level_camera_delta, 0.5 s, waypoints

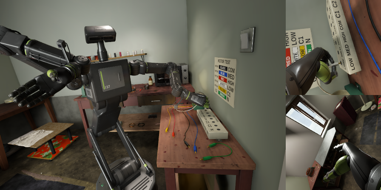R -317 46 385, 24 13 -96, -94 28 -20, 96, tips 15 -12 123, 21 106 124, 4 106 125, -13 107 122, -28 104 102. L 383 382 868, 73 58 36, -44 1 90, 1, tips 18 -34 106, 18 -57 108, 6 -44 67, -10 -41 60, -21 -40 54. Base. Camera 449, -3 27 96, 99 13 0

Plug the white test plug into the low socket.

R500500500500500500500t500500500i500500500 L499508499500500500499t500492496i502510494m500500498r500500499l500499499 B500500500
